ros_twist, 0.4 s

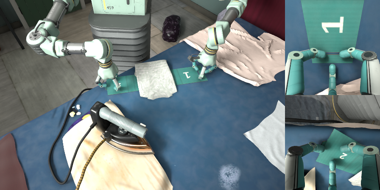R 426 -7 5, -1 5 -100, -25 97 5, 45, tips 0 -30 133, 26 15 133, -26 16 133. L 306 448 0, 2 -7 -100, -71 -70 4, 38, tips 0 28 132, 23 -13 132, -23 -13 132. Base. Camera 1056 207 780, -60 -6 -80, -8 100 -1

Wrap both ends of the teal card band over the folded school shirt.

right_twist: {linear: {x: 0.003, y: -0.015, z: 0.005}, angular: {x: 0.04, y: 0.01, z: 0.00}}
right_gripper: {position: 0.045}
right_thumb: {thumb_x: 0.000, thumb_y: 0.000, thumb_z: 0.000}
right_index: {index_x: 0.000, index_y: 0.000, index_z: 0.000}
right_middle: {middle_x: 0.000, middle_y: 0.000, middle_z: 0.000}
left_twist: {linear: {x: 0.000, y: -0.002, z: 0.011}, angular: {x: 0.00, y: 0.00, z: 0.00}}
left_gripper: {position: 0.047}
left_thumb: {thumb_x: 0.000, thumb_y: 0.004, thumb_z: 0.001}
left_index: {index_x: 0.000, index_y: 0.000, index_z: 0.000}
left_middle: {middle_x: -0.003, middle_y: -0.003, middle_z: 0.003}
cmd_vel: {linear: {x: 0.000, y: 0.000}, angular: {z: 0.000}}
